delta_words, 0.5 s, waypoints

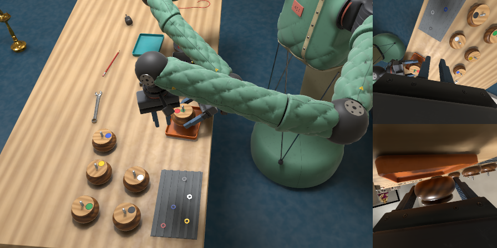R -82 1051 899, -86 42 -27, 30 0 -95, 89. L -127 838 699, 0 100 0, -98 0 -19, 23. Camera 1099, -5 77 63, 100 7 0

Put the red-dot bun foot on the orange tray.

R right 2 down 14 away 2 close 10 L right 0 tipaway 0
